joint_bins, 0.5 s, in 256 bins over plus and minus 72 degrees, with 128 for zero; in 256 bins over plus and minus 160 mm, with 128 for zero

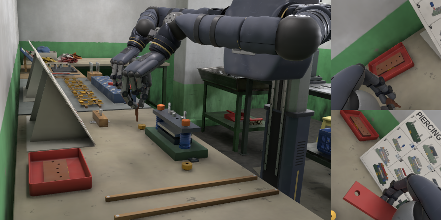R joints 101 68 -109 131 57 -56 55, 465 -214 152, 0 1 -100, 95 32 0, 30, tips 15 24 124, 24 69 125, 7 69 125, -10 42 56, -22 42 51. L joints 82 38 -84 110 50 -82 73, 561 116 160, -1 0 -100, -100 -2 1, 4, tips 15 -36 124, 25 -54 126, 6 -56 125, -10 -43 56, -22 -42 51. Torso joints 726. Base. Camera 917 945 352, -46 -86 -23, -89 46 3

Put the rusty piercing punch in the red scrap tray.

128 128 128 128 128 128 128 40 128 128 128 128 128 128 128 128 128 128 128 128 128 128 128 125 118 128 82 129 149 107 0 128 128 128 128 128 128 128 128 128 128 128 128 128 128 128 129 128 128 128
